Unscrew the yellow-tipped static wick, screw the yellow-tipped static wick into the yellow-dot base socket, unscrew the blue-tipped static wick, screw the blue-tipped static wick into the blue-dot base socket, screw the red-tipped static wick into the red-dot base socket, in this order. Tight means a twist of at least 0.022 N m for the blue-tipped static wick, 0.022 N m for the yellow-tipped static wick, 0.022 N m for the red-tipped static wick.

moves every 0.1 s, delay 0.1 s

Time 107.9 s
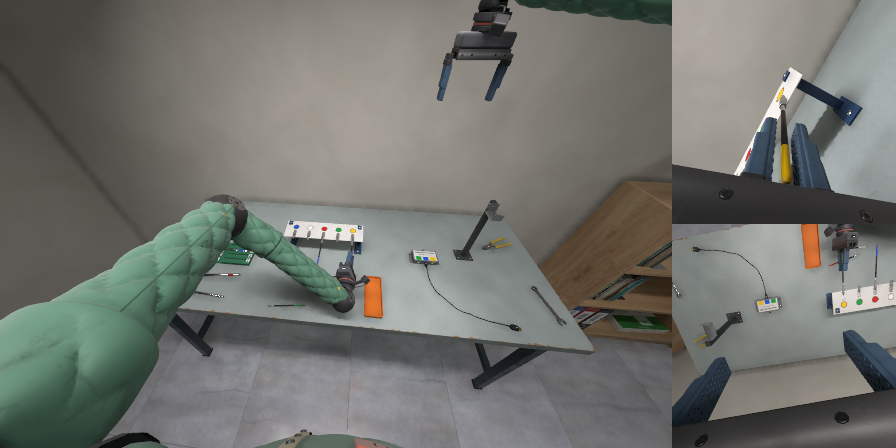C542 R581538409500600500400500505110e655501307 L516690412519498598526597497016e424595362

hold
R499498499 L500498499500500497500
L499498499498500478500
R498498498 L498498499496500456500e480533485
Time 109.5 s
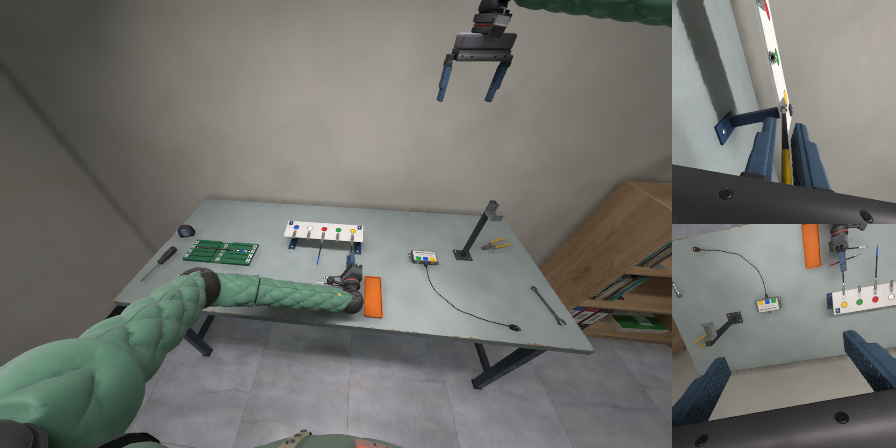C542 R581538409500600500400500505110e655501307 L515690412503497600531405497016e402637335

L499500498494500441500
L500499498494500440500e498523476
L499500498494500440500
L499499499495500440500e499521476
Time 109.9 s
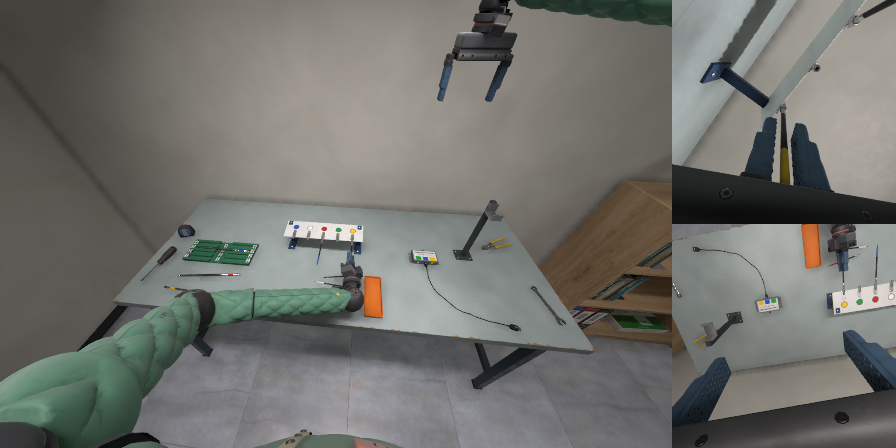C542 R581538409500600500400500505110e655501307 L516691412504506600440420507016e398650321

L500501499494500439500
L501499499494500441500e501520476
L501499498494500441500
L500498498494500440500e503520474
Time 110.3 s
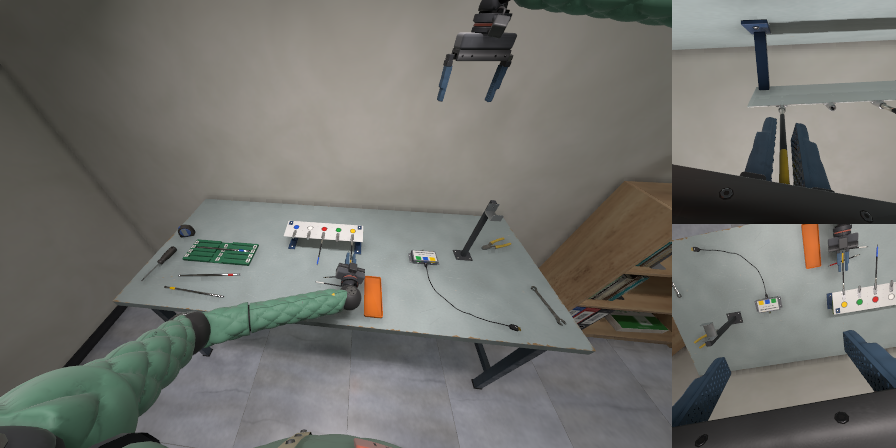C542 R581538410500600500400500505110e655501307 L516691412509509599402484511016e396657312

L500499498494500440500e505519474
L500498499495500441500
L501498499495500442500e511520473
L500498498495500443484
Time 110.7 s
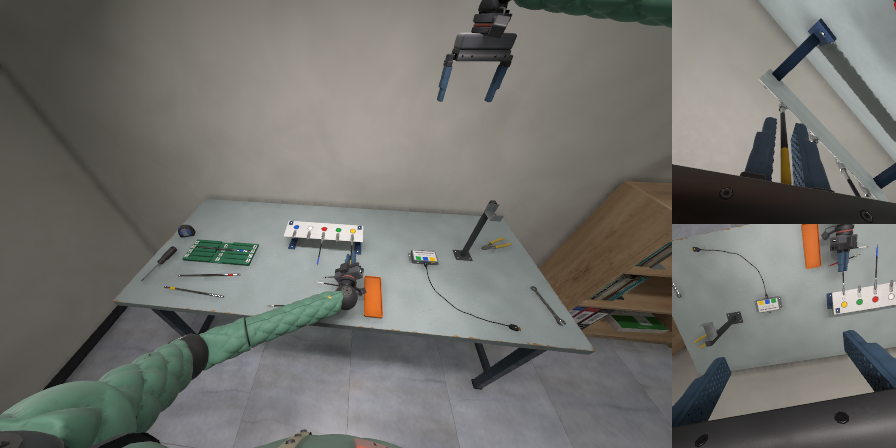C542 R581538410500600500400500505110e655501307 L517691412517506598431572507016e398668297

L499497499496500461500e510511485
L499499498498500483500
hold
L499499499501500501500
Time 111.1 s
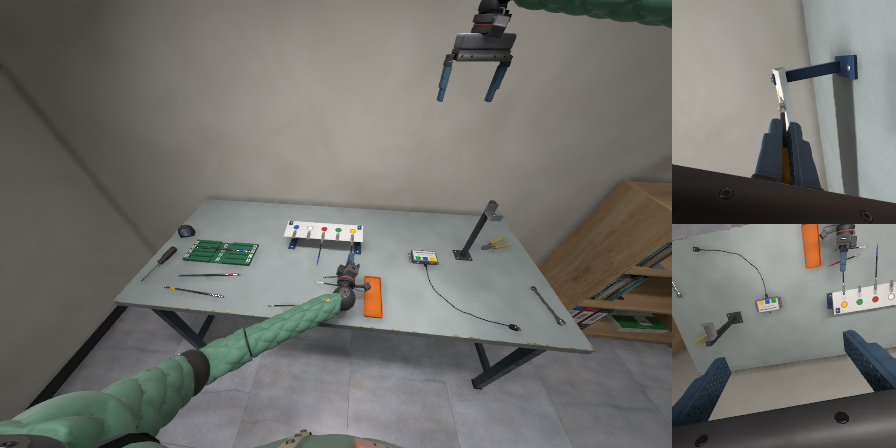C542 R581538410500600500400500505110e655501308 L517691412519504598460591504005e399671292

L499499499502500519500
L498499499504500541500e496486524
L498500499506500554500e495480533
L498500499506500559500
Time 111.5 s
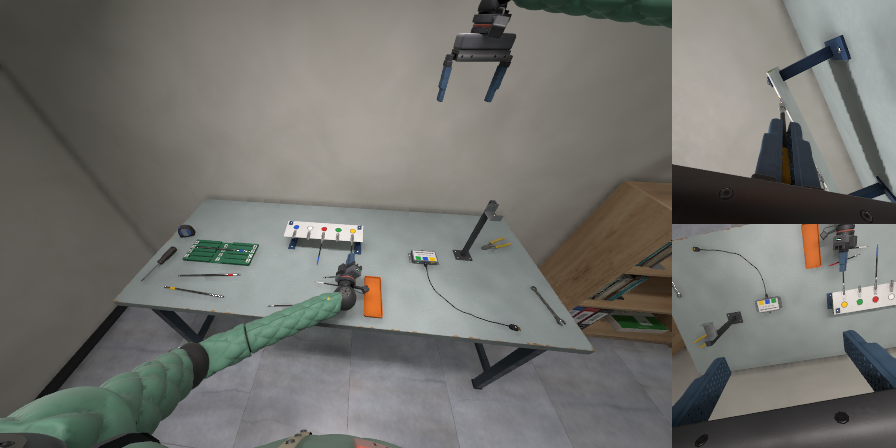C542 R581538410500600500400500505110e655501308 L516691412516507598422563509005e397666299

L498500499506500561500e500479534
L498499499506501560500e501478535
L497499499506501560500e504477534
L498499499506500560500e507478532
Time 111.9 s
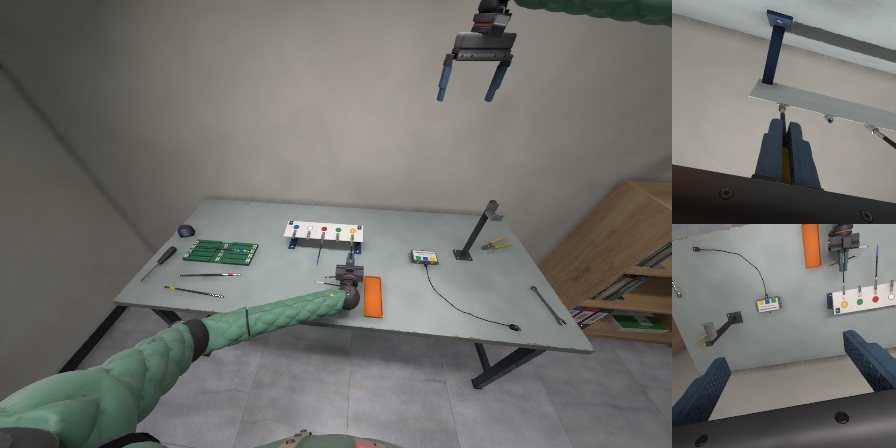C542 R581538410500600500400500505110e655501307 L516691412509508599403480511005e396658311

L498499499506500560500
L498498499506500560500e509478531
L498498499506501561500
L498498499506501561500e511475530
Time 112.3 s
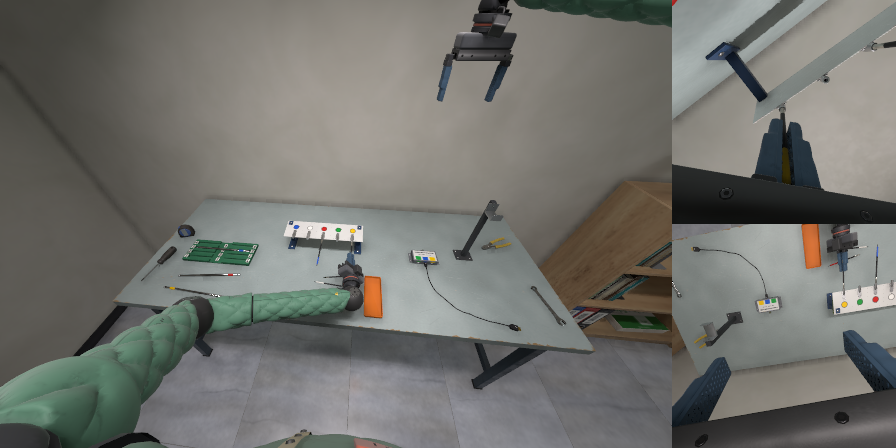C542 R581538410500600500400500505110e654501307 L515690412503504600452412505005e398648323

L498498499506501560500
L499497499506501559500e511474528
L499497499506501560500
L500498499506501561500e513471528
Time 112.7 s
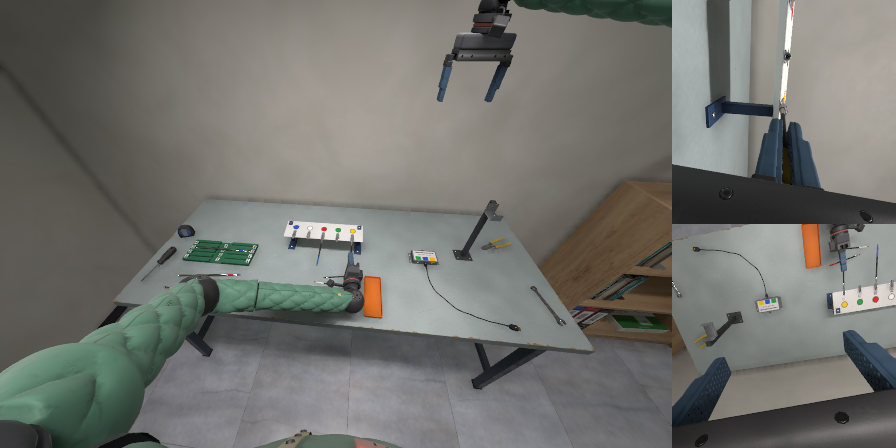C542 R581538409500600500400500505110e654501307 L515690412502497600535406496005e401638334

L500498499506501560500
L500498499505501561500e514468528
L500498499505501560500
L501499498505500560500e517467526
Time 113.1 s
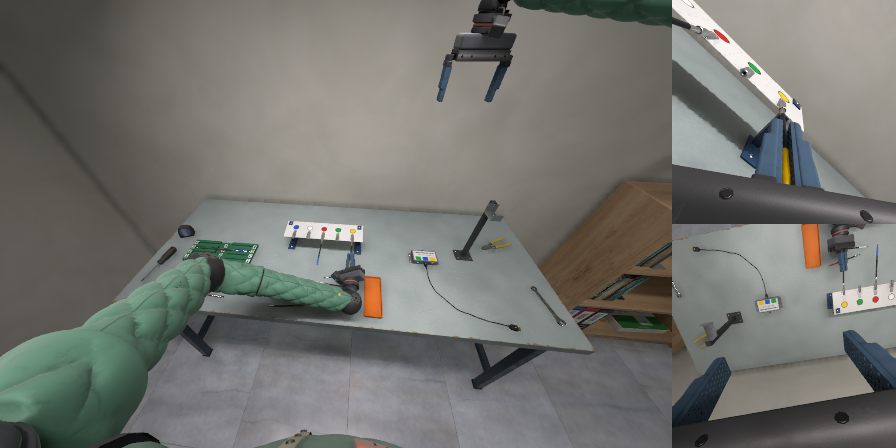C542 R581538409500600500400500505110e654501307 L516690412508491599594467489005e405626344

L501499498505500560500
L500499498505500561500e521464525
L500499499506500560500
L500499499506500561500e528463523
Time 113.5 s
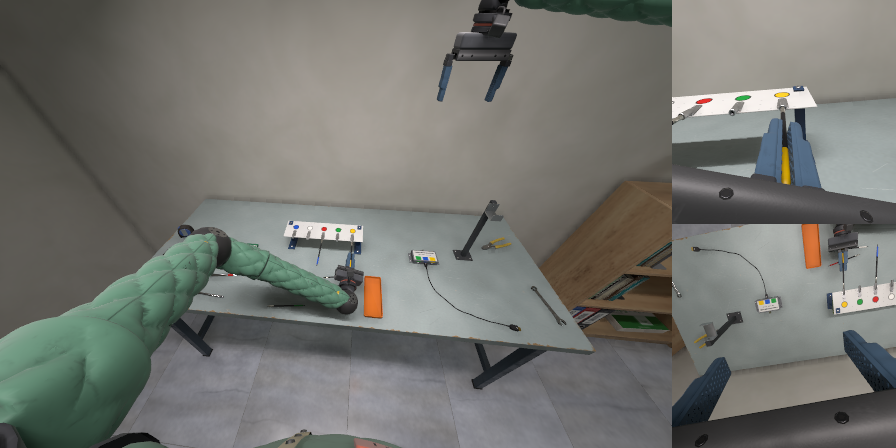C542 R581538409500600500400500505110e654501307 L516690412515492598586550490006e412611354

L501499499506500561500
L501499499506500559510e536461520
L501499499504500542500
L501498499502500519500
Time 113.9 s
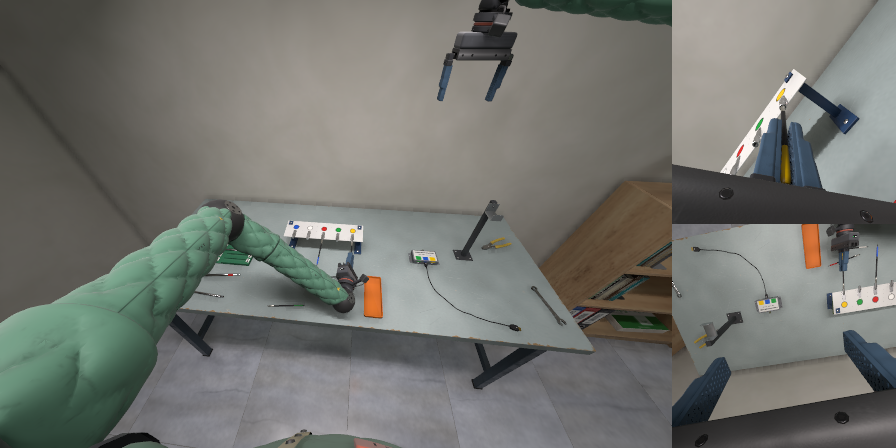C542 R581538409500600500400500505110e655501307 L516690412519497598530595497015e421598361

L500498499500500505500
R497498499 L500498499
hold
hold
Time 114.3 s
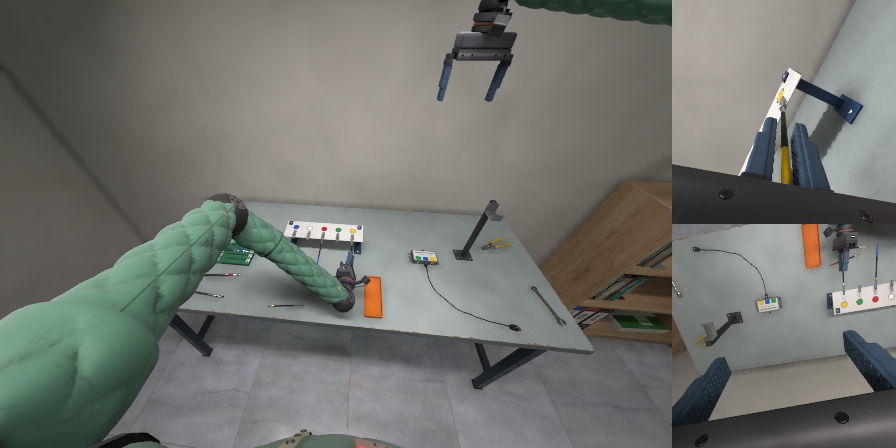C542 R581538409500600500400500505110e654501307 L516690412519498598522598498016e424595362

R499498498
hold
hold
L500498499e494513495
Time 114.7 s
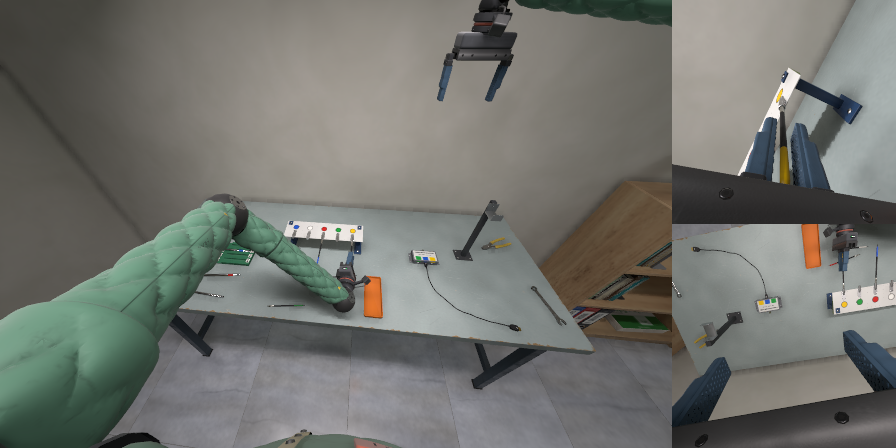C542 R581538409500600500400500505110e655501307 L516690412519498598522598497016e424595362

Le482523490
Le475530486
Re494500507 Le474532483
Le476532482
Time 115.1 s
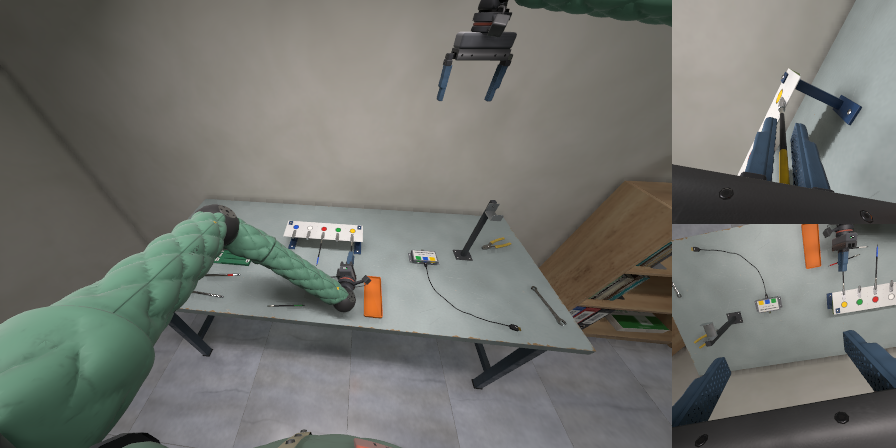C542 R581538409500600500400500505110e654501307 L517690412519498598522598497016e417601359

Le478532481
Le480533480
Le481533478
Le484532477
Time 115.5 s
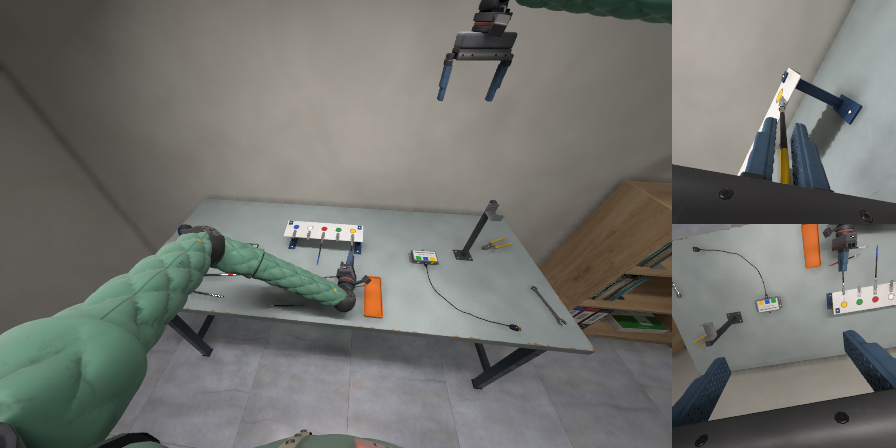C542 R581538409500600500400500505110e655500306 L517690412519499598522598497016e404617349

Le489525482
hold
hold
hold
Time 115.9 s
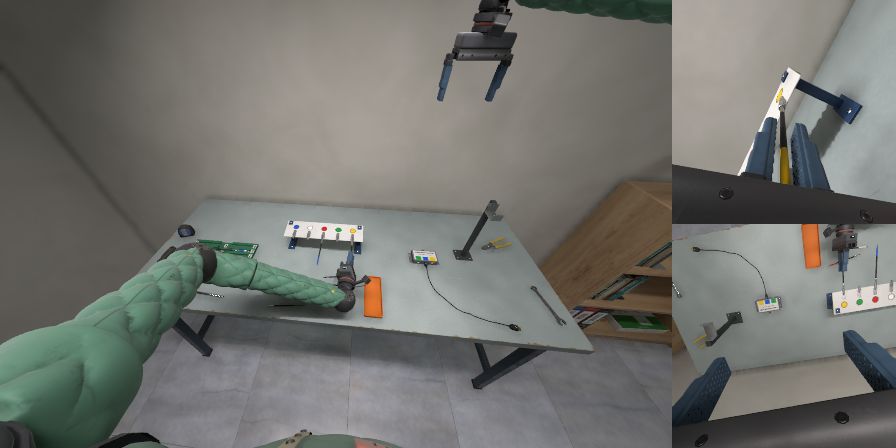C542 R581538409500600500400500505110e655500307 L517690412519498598522598497016e400623345

R499499499
hold
L496498496500500500518
L490498488501500502500
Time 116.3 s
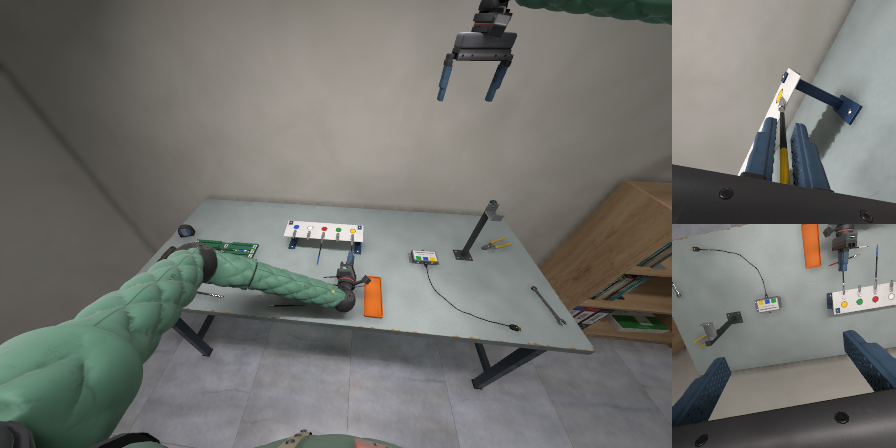C542 R581538409500600500400500505110e654500307 L516690412519498598522598497016e400623345

L479499484501501504500
L461499488501501506500
L445498498501500508500
L437499504501499509500
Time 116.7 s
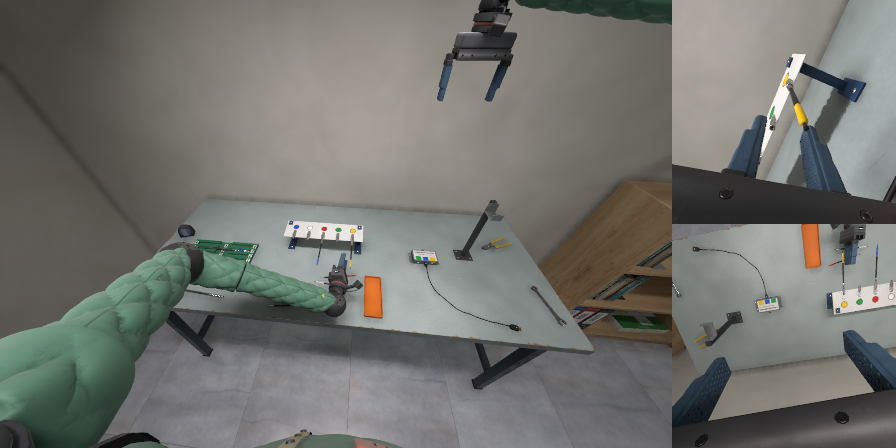C542 R581538409500600500400500505110e654500307 L502690408520499598513599498034e387619342

L443499508501500508500e466480494
L455498512501500507500e477481498
L468498514501500506486
R500499498 L484499514
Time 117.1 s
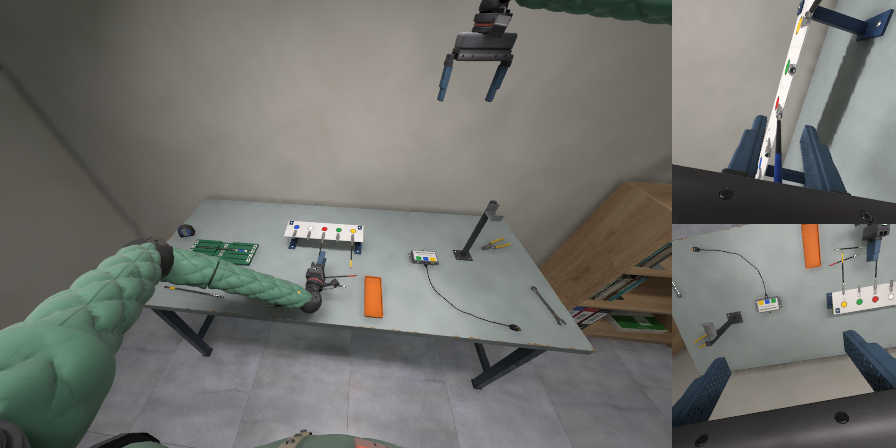C542 R582538410500600500400500505110e656500307 L484690413520500598503600500028e376611340

L495499511500500501472
L499499506
hold
hold
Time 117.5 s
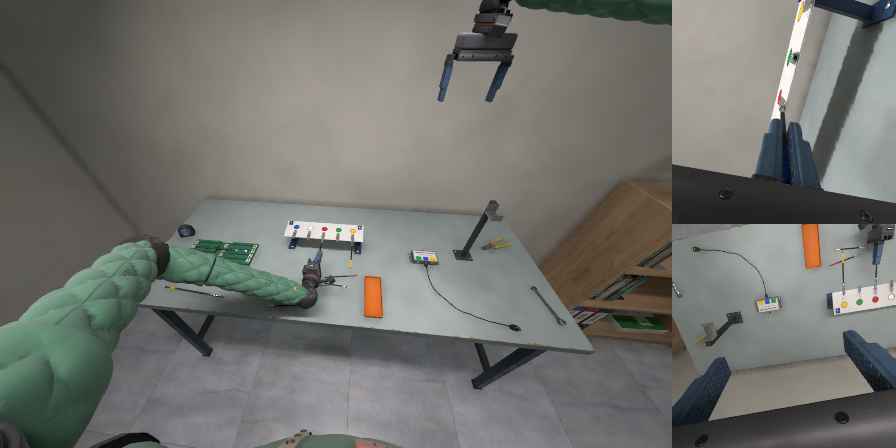C542 R582538409500600500400500505110e655501307 L482690415520500598502600500005e375610340

hold
hold
hold
hold
L499498502497499475500
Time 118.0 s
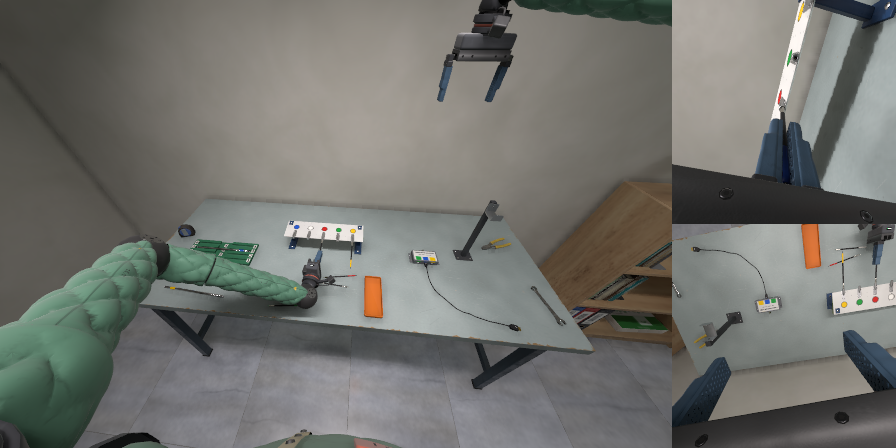C542 R582538410500600500400500505110e655501307 L482690415520500598502600500005e375611340

L499498502495499451500e497526483
L498498502494500439500
R498498499 L498497502493499438500e500530480
L498498502493499437500
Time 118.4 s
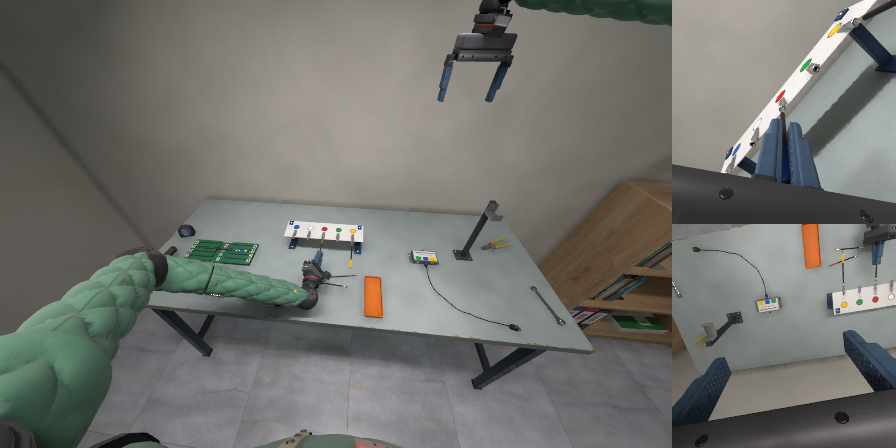C542 R582538410500600500400500505110e655501307 L482690416519494598562578493005e373622332

L497498502492500437500e503529481
L497498502492500438500
L497499502492500438500e505526482
L498499502493500438500
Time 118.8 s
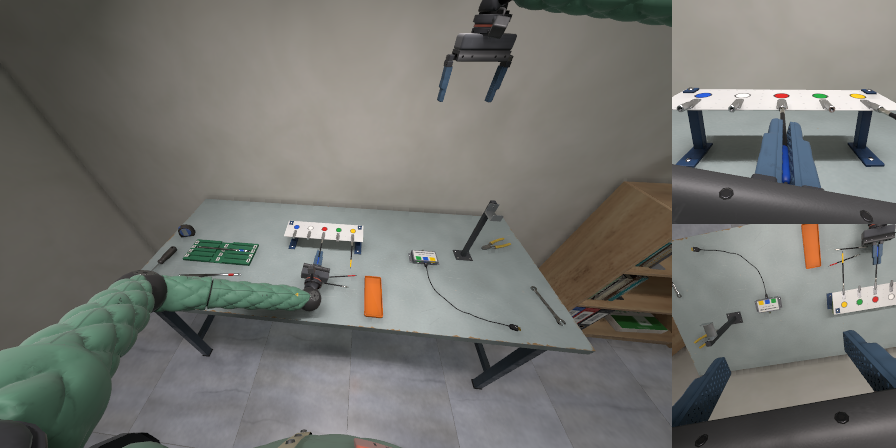C542 R582538410500600500400500505110e655501308 L482690416511490599599500489005e372633323

L498499502492500438500e506523482
L498500502492500438500
L498500502493501438500e505520482
L498500502493501437500
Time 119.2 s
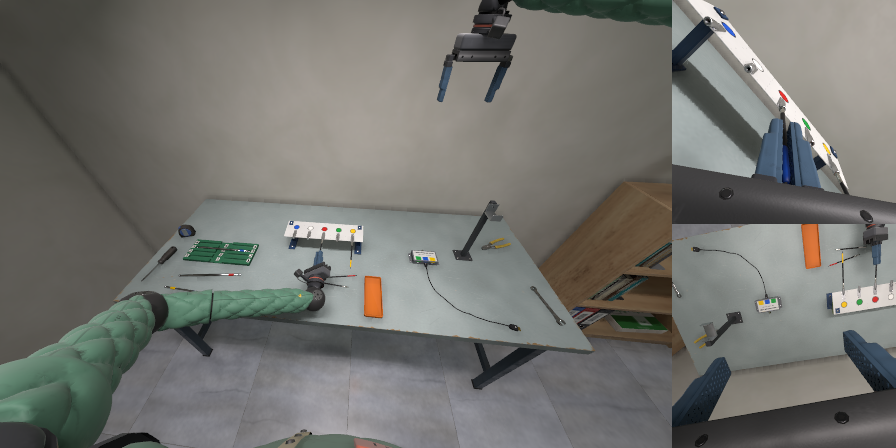C542 R582538410500600500400500505110e655501308 L481690416504494600563422493005e373643314

L499500502493501437500e504519482
L499500502493500438500
L499500502493501437500e503518481
L499500502494501436500
